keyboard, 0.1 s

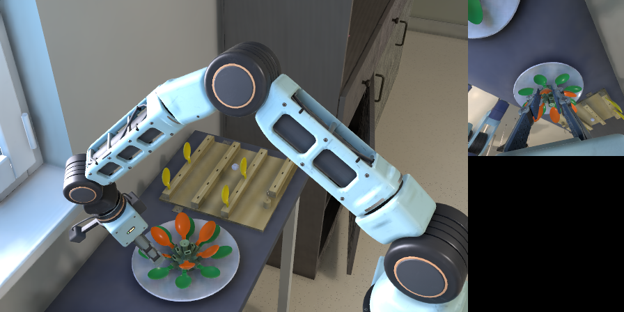R -179 874 774, 29 93 23, -63 0 78, 29. Base. Camera 968, 0 62 78, 100 0 0

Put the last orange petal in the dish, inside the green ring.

> d2 f2 w2 x1
